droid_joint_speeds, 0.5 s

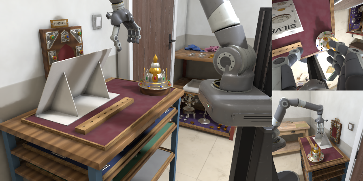R joints 48 23 19 83 -53 95 80, 479 -382 307, -20 -21 -96, -67 -69 29, 80, tips 0 -59 176, 30 43 178, 0 44 178, -30 45 178. Torso joints 763. Base. Camera 409 871 486, 2 -94 -34, -100 -2 0

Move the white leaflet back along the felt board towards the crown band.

[0.02, -0.12, 0.29, 0.16, 0.07, -0.30, -0.70, 0.69, 0.000, 0.033, 0.001, 0.000, -0.014, 0.000, 0.000, -0.017, 0.000, 0.000, -0.019, 0.000, 0.002, 0.000, 0.000, 0.000]
